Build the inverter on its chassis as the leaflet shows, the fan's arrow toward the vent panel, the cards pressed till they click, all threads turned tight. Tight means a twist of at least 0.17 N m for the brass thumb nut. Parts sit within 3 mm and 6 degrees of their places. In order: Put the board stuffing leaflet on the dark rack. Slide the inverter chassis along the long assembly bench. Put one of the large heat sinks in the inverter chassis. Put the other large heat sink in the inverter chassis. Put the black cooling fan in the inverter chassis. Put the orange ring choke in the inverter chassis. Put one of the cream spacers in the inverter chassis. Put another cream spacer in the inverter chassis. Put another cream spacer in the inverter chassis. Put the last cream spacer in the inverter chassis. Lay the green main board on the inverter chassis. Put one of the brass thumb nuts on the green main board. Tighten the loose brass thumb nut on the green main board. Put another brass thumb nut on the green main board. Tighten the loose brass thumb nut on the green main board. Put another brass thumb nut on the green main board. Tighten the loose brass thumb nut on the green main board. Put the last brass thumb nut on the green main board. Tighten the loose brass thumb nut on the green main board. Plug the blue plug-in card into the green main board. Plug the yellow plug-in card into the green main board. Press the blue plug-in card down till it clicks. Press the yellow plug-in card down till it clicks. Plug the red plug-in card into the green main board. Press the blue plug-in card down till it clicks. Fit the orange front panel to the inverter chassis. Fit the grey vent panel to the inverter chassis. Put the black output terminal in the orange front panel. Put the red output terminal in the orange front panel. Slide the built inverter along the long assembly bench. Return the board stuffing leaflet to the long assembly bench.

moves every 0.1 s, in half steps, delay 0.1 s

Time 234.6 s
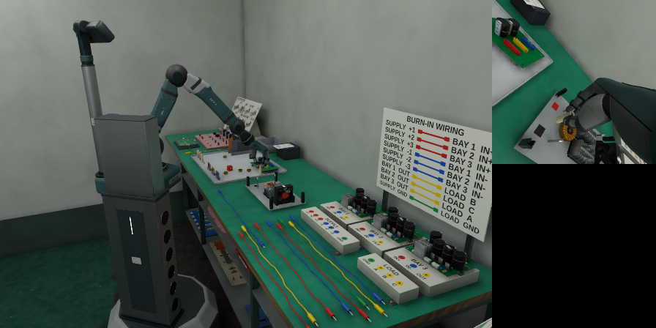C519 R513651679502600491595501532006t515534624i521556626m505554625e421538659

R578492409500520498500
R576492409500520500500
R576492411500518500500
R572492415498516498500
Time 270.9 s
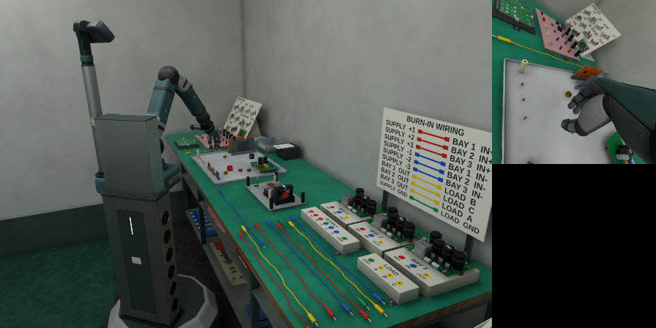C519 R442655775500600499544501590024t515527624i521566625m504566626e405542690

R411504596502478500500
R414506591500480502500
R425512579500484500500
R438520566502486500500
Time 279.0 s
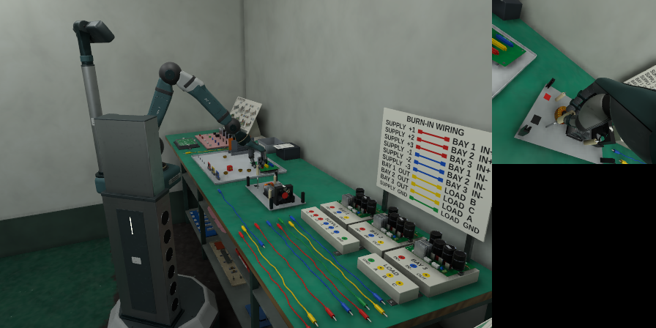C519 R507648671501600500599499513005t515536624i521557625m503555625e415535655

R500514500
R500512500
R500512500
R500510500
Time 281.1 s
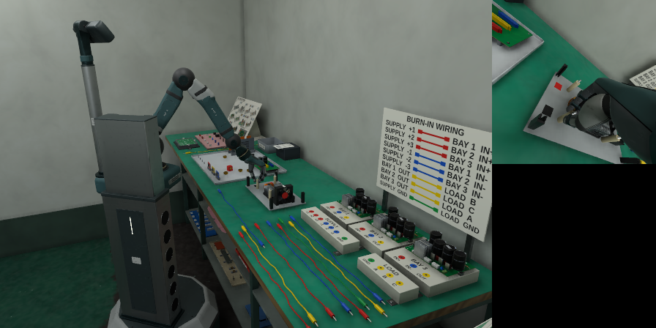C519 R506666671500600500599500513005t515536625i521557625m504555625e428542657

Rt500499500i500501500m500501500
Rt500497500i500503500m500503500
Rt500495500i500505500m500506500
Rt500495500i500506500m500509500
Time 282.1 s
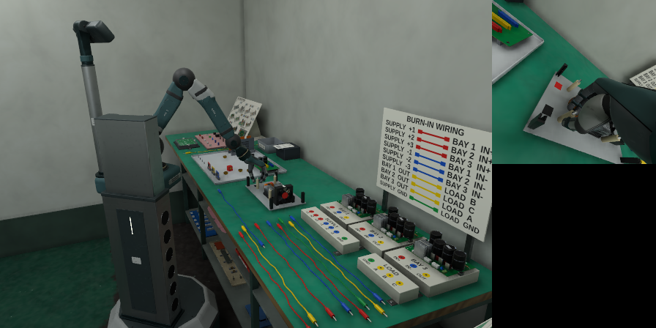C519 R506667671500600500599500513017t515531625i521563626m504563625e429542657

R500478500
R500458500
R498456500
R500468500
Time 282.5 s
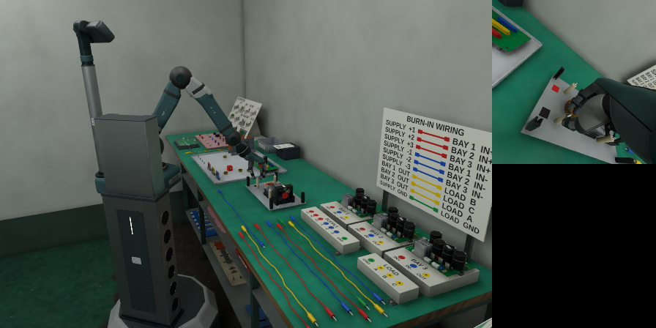C519 R506661671500600500599500513016t515531625i521563626m504562625e425540657

R502484500
R500494500
hold
hold
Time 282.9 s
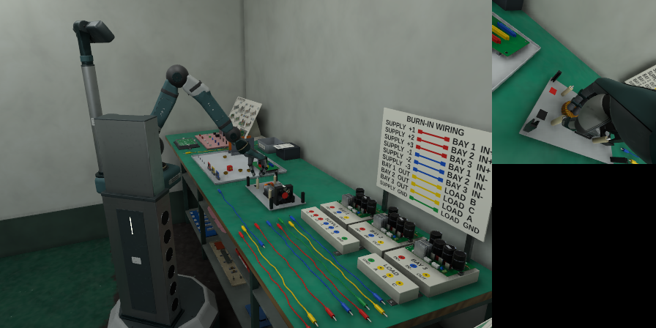C519 R506658671500600500599500513016t515531625i521563626m504562625e422538656

Rt507509499i500493500m500493500
Rt519522493i499480492m501478487
Rm501478487
Rt515514494i500488494m501479485
Rt511508495i500494496m500485484
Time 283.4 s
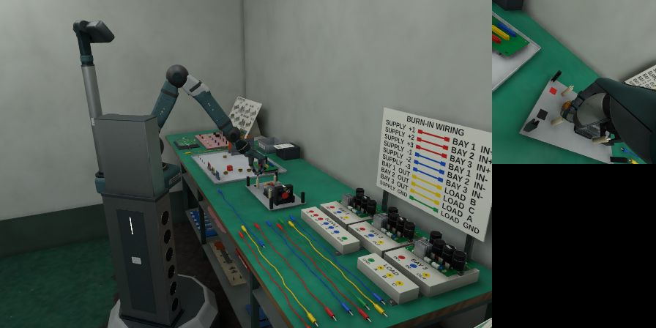C519 R506658671500600500599500513000t531545622i520550621m505544616e422538656

Rt509503497m501490487
Rt508501497m500495489
Rt507501498m500498491
Rt507501498m500499492
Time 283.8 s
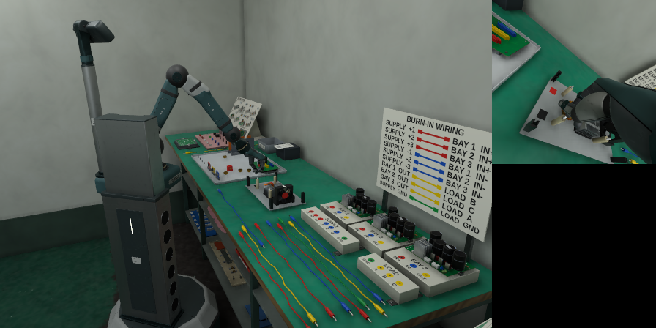C519 R506658671500600500599500513000t544552616i520543617m505530599e422538656

Rt507500498m500500492
Rt506500498m500501492
Rm500501492
R502500504500500502500t503501499m500502493
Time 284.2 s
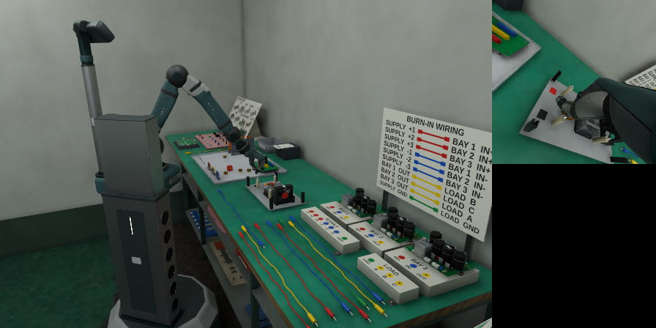C519 R506658671500600500599500513000t551553614i520543617m505529589e422538656

R504500524502498506500t503501498m500502493
R509500549501494512500t503501498m500503493
R513500575501492520500t503500498m500503493
R516502595500490526500t503500499m500503495
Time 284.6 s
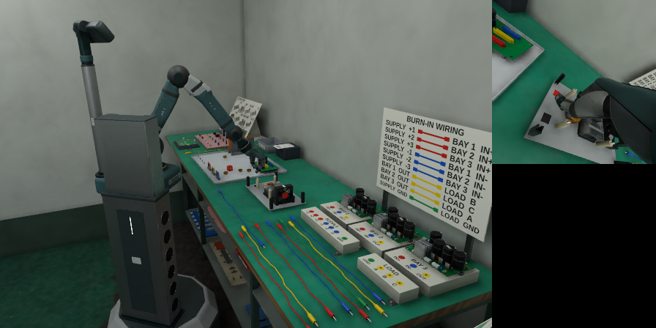C519 R507658676495600500599505515000t555554612i520543617m505532580e423539658

R517502605500490528500t503500499m500502497
R517502609498492528500t503500499
R517500609496494526500t503501498
R517502609496494526500t503501498
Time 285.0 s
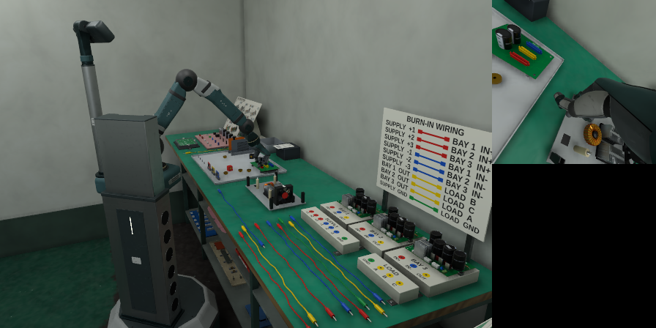C519 R510659696476597499595524521000t559554611i520543617m505535574e431545666

R517502609494494526500t503501499
R515504609492494526500t503500499
R515504609490496525500t503500499
R515502605490498523500t503501498
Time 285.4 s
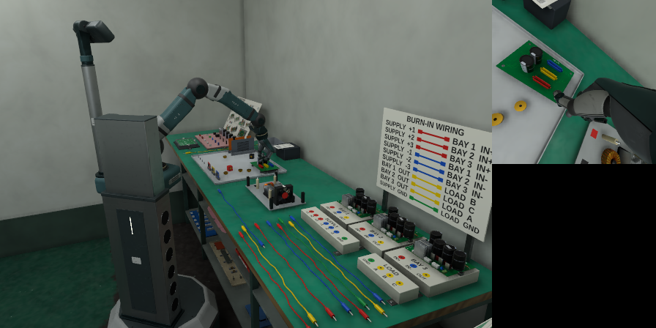C519 R513659718458590493587543524000t563554609i520543617m505535574e441556678

R516502593491498519500
R513502579491498515500
R508500557493500512500
R506498536495500508500
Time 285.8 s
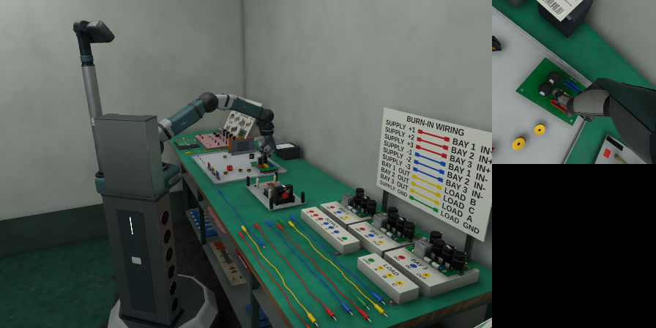C519 R516659738444582486579557522000t566555607i520543617m505535574e450575691

R503498516
hold
hold
hold
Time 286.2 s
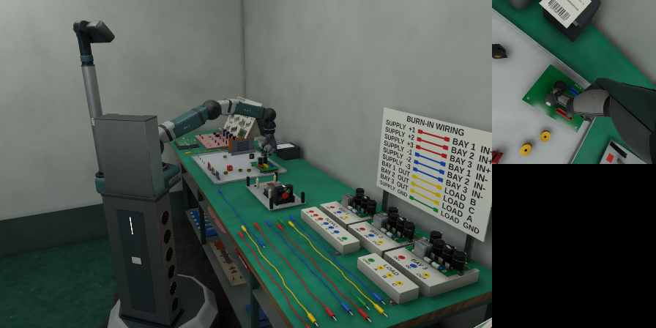C519 R516659743441579484577561521000t566555607i520543617m505535574e452583694

hold
Rt503492502
Rt507493500
hold
Rt505499498
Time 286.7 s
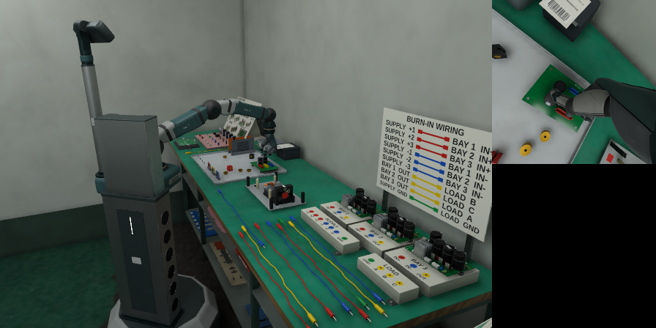C519 R516659743442580484577560521000t571549607i520543617m505535574e452583694

Rt505501497
hold
hold
hold
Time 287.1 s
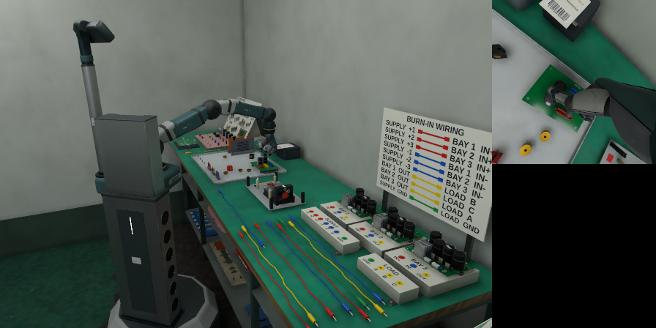C519 R516659743442580484577560521000t576550604i520543617m505535574e452583694

hold
R495512514t500499500
R490524527
R490536523
R495538510t499501500
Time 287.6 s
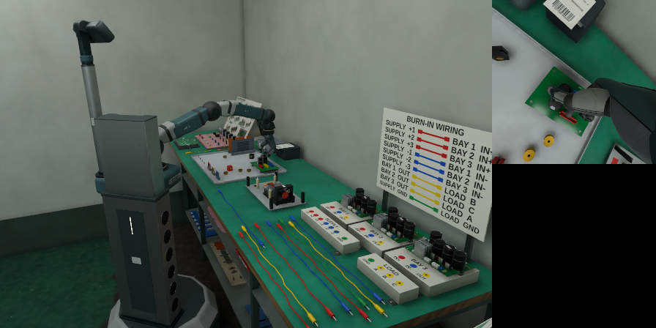C519 R515663746442580484577560521000t576549604i520543617m505535574e452586696

R498534504t499502499
R500526504
R500514504
hold
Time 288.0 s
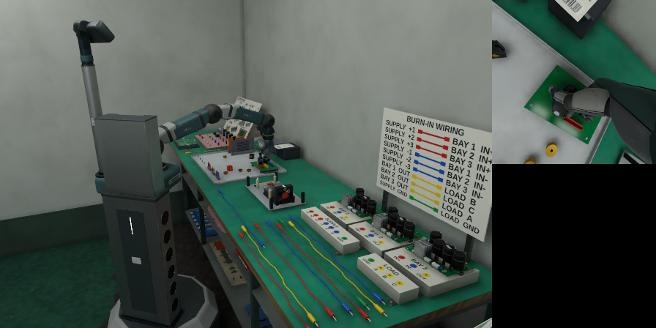C519 R515669747442580484577561521000t575551604i520543617m505535574e453588697

hold
Rt499501500
Rt487507504
Rt486509504
Rt487508503
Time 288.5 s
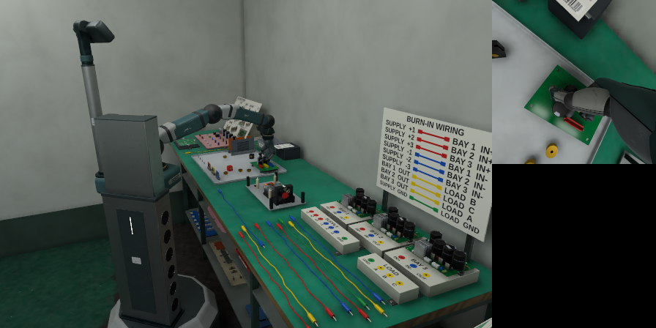C519 R515669747442580484577560521000t572552605i520543617m505535574e453589697

Rt489506502
Rt487503503
Rt486502504i500499501
Rt486501504
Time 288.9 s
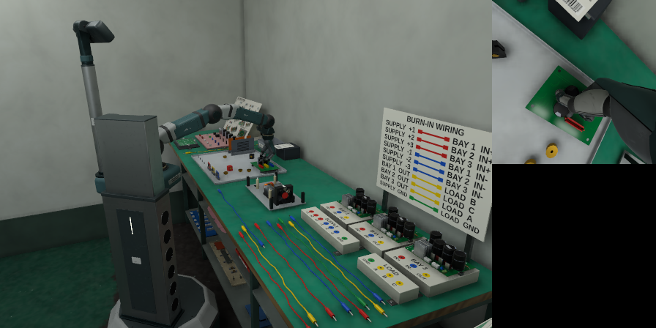C519 R515669747442580484577560521000t559558609i520544618m505535574e453588697

Rt487500505i500498501
Rt491500504
Rt492500504
Rt493499504
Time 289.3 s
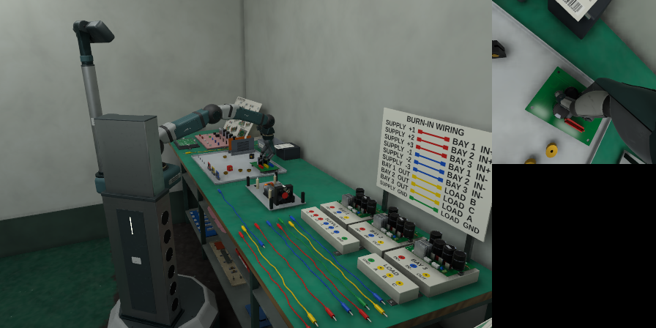C519 R515669747442580484577561521000t560556610i520542619m505535574e453589697

hold
hold
R500490500
R500480498
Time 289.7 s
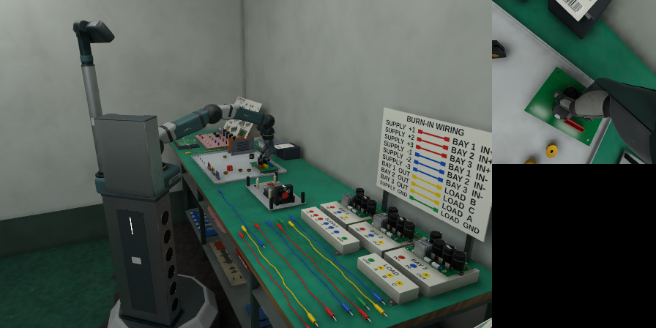C519 R515669747442580484577561521000t560555610i520542619m505535574e453589697

R501466486
R502458468
R504444444500498500500
R507436424
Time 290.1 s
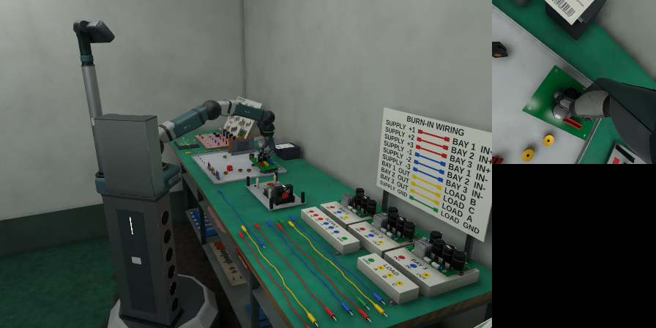C519 R515662743442580484577560521000t559554611i520544620m505535574e452583695

R508436412500498500500
R506444404
R507460398
R507476392t493502502
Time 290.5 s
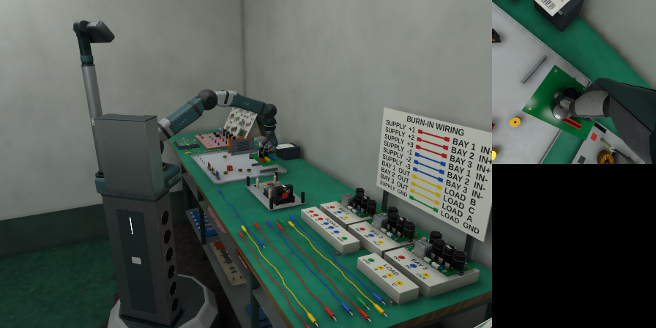C519 R516649724442580484577560522000t559554611i520544620m505535574e449569685

R507490390
R509496388500500502500
R509498388
R507500388500502502500
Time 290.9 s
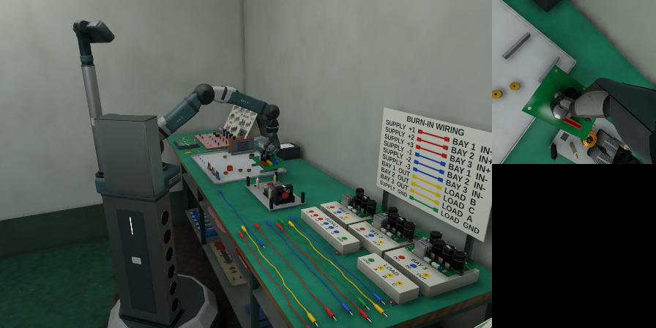C519 R518647700441579483576561522000t559554611i520544620m505535574e447561674

R507500390
R507500390500502500500
R509498390500502500500
R507500394500502500500
